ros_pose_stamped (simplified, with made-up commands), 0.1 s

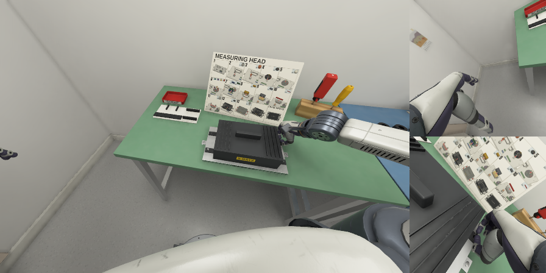R 427 -436 31, 0 0 -100, 98 -20 0, 0, tips 17 36 107, 19 54 108, 7 43 70, -10 41 63, -22 40 56. L 395 455 188, 0 1 -100, -98 -20 0, 96, tips 15 12 123, 23 -106 124, 7 -106 126, -10 -41 66, -22 -39 59. Base. Head -13 49. Camera 126 -18 507, 64 -15 -76, -23 -97 0
right_pose: {position: {x: 0.4274, y: -0.4361, z: 0.0312}, orientation: {x: 0.776, y: 0.631, z: -0.001, w: 0.000}}
right_gripper: {position: 0.0000}
right_thumb: {thumb_x: 0.0171, thumb_y: 0.0357, thumb_z: 0.1067}
right_index: {index_x: 0.0187, index_y: 0.0545, index_z: 0.1079}
right_middle: {middle_x: 0.0067, middle_y: 0.0432, middle_z: 0.0705}
right_ring: {ring_x: -0.0102, ring_y: 0.0408, ring_z: 0.0625}
right_little: {little_x: -0.0217, little_y: 0.0401, little_z: 0.0562}
left_pose: {position: {x: 0.3950, y: 0.4550, z: 0.1882}, orientation: {x: -0.776, y: 0.631, z: 0.003, w: 0.003}}
left_gripper: {position: 0.0960}
left_thumb: {thumb_x: 0.0148, thumb_y: 0.0121, thumb_z: 0.1230}
left_index: {index_x: 0.0234, index_y: -0.1062, index_z: 0.1241}
left_middle: {middle_x: 0.0067, middle_y: -0.1061, middle_z: 0.1256}
left_ring: {ring_x: -0.0096, ring_y: -0.0407, ring_z: 0.0662}
left_little: {little_x: -0.0216, little_y: -0.0392, little_z: 0.0593}
base: {forward: 0.0000, left: 0.0000, turn_left: 0.000}
head: {pan: -0.228, tilt: 0.856}

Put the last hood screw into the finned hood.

right_pose: {position: {x: 0.4271, y: -0.4371, z: 0.0265}, orientation: {x: 0.776, y: 0.631, z: -0.001, w: 0.000}}
right_thumb: {thumb_x: 0.0172, thumb_y: 0.0373, thumb_z: 0.1060}
right_index: {index_x: 0.0188, index_y: 0.0531, index_z: 0.1069}
right_middle: {middle_x: 0.0067, middle_y: 0.0431, middle_z: 0.0712}
right_ring: {ring_x: -0.0103, ring_y: 0.0410, ring_z: 0.0624}
right_little: {little_x: -0.0214, little_y: 0.0401, little_z: 0.0560}
left_pose: {position: {x: 0.3949, y: 0.4550, z: 0.1884}, orientation: {x: -0.776, y: 0.631, z: 0.003, w: 0.003}}
left_thumb: {thumb_x: 0.0149, thumb_y: 0.0122, thumb_z: 0.1232}
left_index: {index_x: 0.0234, index_y: -0.1061, index_z: 0.1242}
left_middle: {middle_x: 0.0067, middle_y: -0.1063, middle_z: 0.1256}
left_ring: {ring_x: -0.0096, ring_y: -0.0407, ring_z: 0.0663}
left_little: {little_x: -0.0215, little_y: -0.0392, little_z: 0.0593}
base: {forward: 0.0001, left: 0.0002, turn_left: 0.000}
